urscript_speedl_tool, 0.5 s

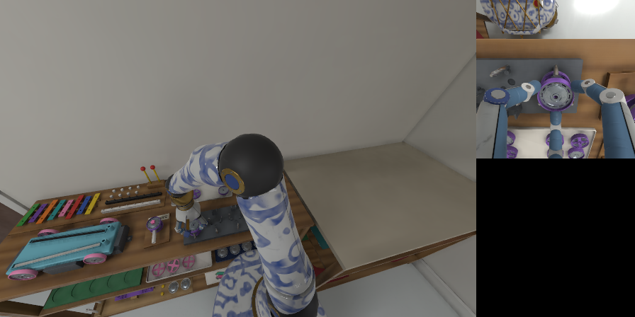R -183 634 309, 0 100 -1, -96 0 29, 51, tips 0 -33 147, 29 17 147, -29 17 146. Base. Camera 1485, 0 66 75, 100 0 0

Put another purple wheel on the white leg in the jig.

speedl(in_tool([-0.001, -0.001, -0.006, 0.00, 0.00, 0.00]), a=5)
rq_move(150)
set_thumb([0.000, -0.021, 0.004])
set_index([0.024, 0.015, 0.006])
set_middle([-0.022, 0.012, 0.004])
set_base([0.000, 0.000, 0.000])
